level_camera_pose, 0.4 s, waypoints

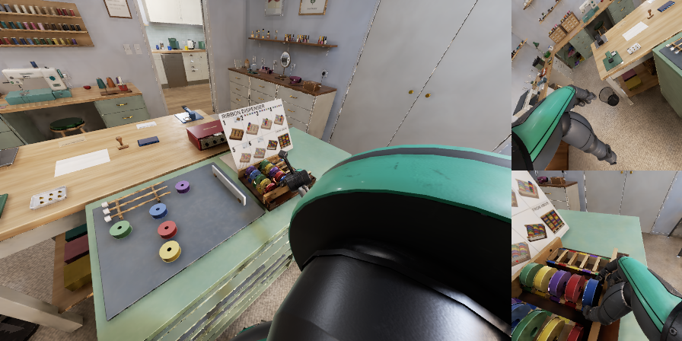R 157 504 553, -34 81 47, 80 0 60, 33, tips 15 13 125, 15 77 126, 6 45 62, -10 43 56, -22 41 51. L -564 108 -185, 0 100 0, 74 0 -67, 96, tips 15 12 123, 21 -106 124, 4 -106 125, -13 -107 122, -28 -104 102. Base. Head -48 37. Camera 563, 3 63 77, 100 -4 0
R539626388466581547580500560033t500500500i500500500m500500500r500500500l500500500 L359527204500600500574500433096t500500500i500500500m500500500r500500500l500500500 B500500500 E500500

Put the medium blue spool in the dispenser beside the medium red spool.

R539626388466581547580500560034t500498500i500501500
